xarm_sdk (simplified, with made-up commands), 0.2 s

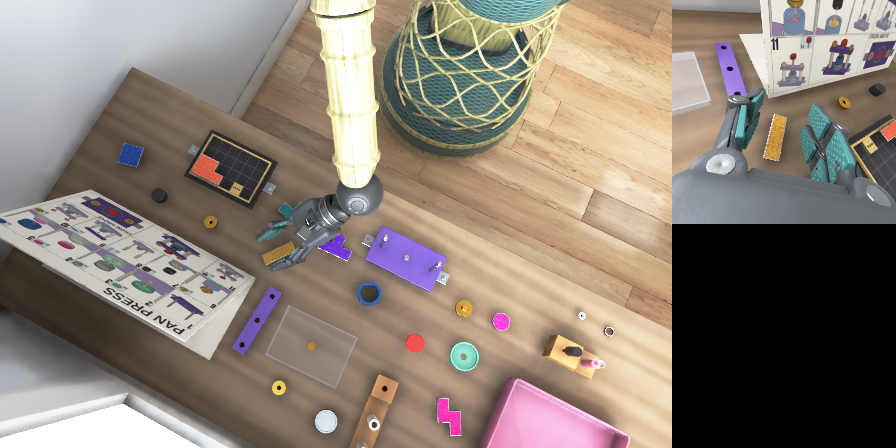R 907 -332 867, 53 -59 -60, -74 -67 1, 57. Camera 1055 -162 1933, -21 -6 -98, -28 96 0
arm.set_servo_cartesian([906.8, -331.7, 866.8, 179.4, -53.0, -47.4])
arm.set_gripper_position(433)

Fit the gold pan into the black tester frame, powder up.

arm.set_servo_cartesian([905.8, -331.9, 861.1, 179.4, -53.0, -47.4])
arm.set_gripper_position(296)
